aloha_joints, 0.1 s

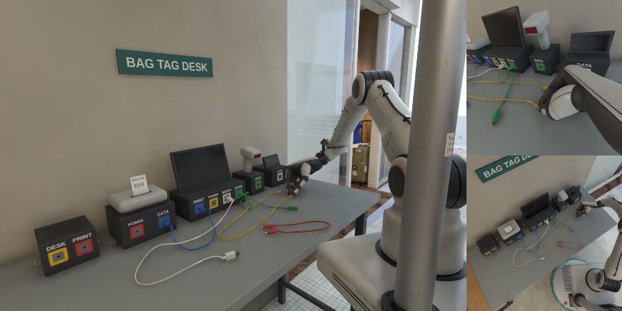R joints 19 48 83 -100 -88 136, 628 24 873, -46 53 -72, 79 61 -5, 0, tips 22 58 175, 24 74 177, 9 62 97, -14 59 86, -31 57 78. Torso joints 499. Base. Camera -342 519 1268, 95 -23 -20, -24 -97 -5
[0.336, 0.841, 1.455, -1.739, -1.529, 2.374, 0.00, 0.022, 0.058, 0.175, 0.024, 0.074, 0.177, 0.009, 0.062, 0.097, -0.014, 0.059, 0.086, -0.031, 0.057, 0.078, 0.499, 0.000, 0.000, 0.000]

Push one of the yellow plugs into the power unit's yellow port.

[0.335, 0.834, 1.465, -1.739, -1.525, 2.369, 0.00, 0.021, 0.049, 0.176, 0.022, 0.083, 0.178, 0.009, 0.061, 0.104, -0.014, 0.056, 0.091, -0.031, 0.057, 0.080, 0.499, 0.000, 0.000, 0.000]
